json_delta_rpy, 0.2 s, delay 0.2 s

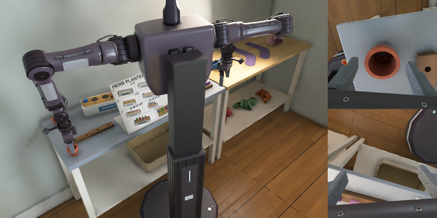R 278 -399 198, 0 0 -100, -70 72 0, 110. L 153 534 59, 0 0 -100, 99 12 0, 74. Base. Camera -915 315 985, 78 -21 -59, -29 -96 -4

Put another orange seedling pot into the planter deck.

{"left": {"position": {"x": -0.4, "y": 0.1, "z": -2.1}}}
